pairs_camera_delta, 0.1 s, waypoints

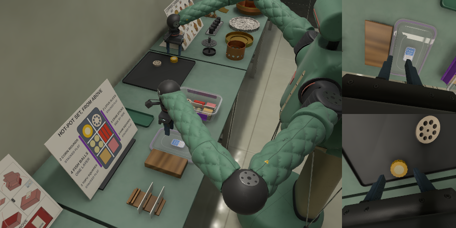R 19 -393 1897, 0 75 67, -92 -26 29, 67. L -8 67 1275, 0 74 67, 39 -62 68, 30. Base. Camera 1863, 0 -74 -67

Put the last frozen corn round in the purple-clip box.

R: position x=+1 y=+26 z=+23 rotation rx=+0.0 ry=-0.1 rz=+0.1 | L: position x=+0 y=+0 z=+0 rotation rx=+0.1 ry=+0.0 rz=+0.0 | base forward=+0 left=+0 turn_left=+0.0
